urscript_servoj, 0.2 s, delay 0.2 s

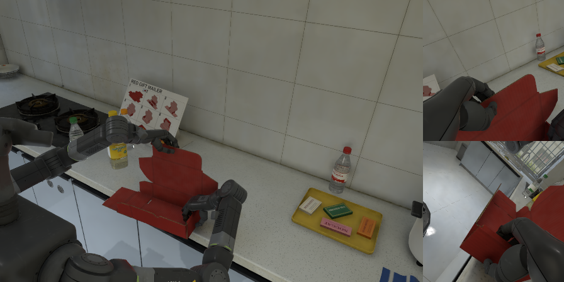R joints 58 31 -32 71 93 -96 -71, 532 -185 834, -2 17 -98, -12 98 18, 21, tips 16 31 123, 21 67 125, 4 67 124, -13 66 121, -28 66 109. L joints 82 15 -52 97 39 -79 60, 589 -50 1052, 24 -39 -89, -94 14 -31, 0, tips 19 -60 115, 22 -72 125, 5 -67 124, -13 -65 122, -27 -83 110. Torso joints 218. Base. Camera -220 -642 1702, 76 40 -51, 49 -87 4
servoj([1.0187, 0.5456, -0.5539, 1.2440, 1.6189, -1.6722, -1.2449]) # right
rq_move(199) # right
set_thumb([0.016, 0.031, 0.123]) # right
set_index([0.021, 0.067, 0.125]) # right
set_middle([0.004, 0.067, 0.124]) # right
set_ring([-0.013, 0.066, 0.121]) # right
set_little([-0.028, 0.066, 0.109]) # right
servoj([1.4249, 0.2578, -0.9158, 1.6926, 0.6776, -1.3727, 1.0482]) # left
rq_move(255) # left
set_thumb([0.019, -0.060, 0.115]) # left
set_index([0.022, -0.072, 0.125]) # left
set_middle([0.005, -0.067, 0.124]) # left
set_ring([-0.013, -0.065, 0.122]) # left
set_little([-0.027, -0.083, 0.110]) # left
set_torso([0.218])
set_base([0.000, 0.000, 0.0000])

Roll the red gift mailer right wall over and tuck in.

servoj([1.0189, 0.5459, -0.5486, 1.2293, 1.6269, -1.6781, -1.2627]) # right
rq_move(255) # right
set_thumb([0.017, 0.040, 0.121]) # right
set_index([0.021, 0.058, 0.124]) # right
set_middle([0.004, 0.061, 0.124]) # right
set_ring([-0.013, 0.065, 0.121]) # right
set_little([-0.028, 0.063, 0.109]) # right
servoj([1.4185, 0.2573, -0.9206, 1.6832, 0.6853, -1.3734, 1.0422]) # left
set_thumb([0.017, -0.078, 0.101]) # left
set_index([0.021, -0.052, 0.120]) # left
set_middle([0.005, -0.055, 0.120]) # left
set_base([0.000, 0.000, -0.0002])
